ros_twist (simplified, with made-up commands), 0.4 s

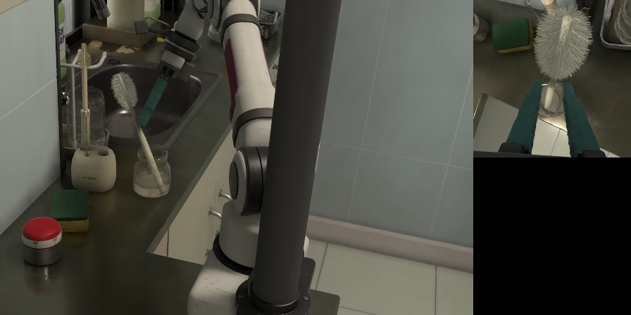R 310 -396 141, 31 36 -88, 25 -92 -29, 26. Camera -121 763 728, 18 -86 -47, -97 -25 8

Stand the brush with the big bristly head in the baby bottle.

twist: {linear: {x: -0.084, y: -0.054, z: 0.094}, angular: {x: -0.01, y: 0.02, z: 0.00}}
gripper: {position: 0.070}
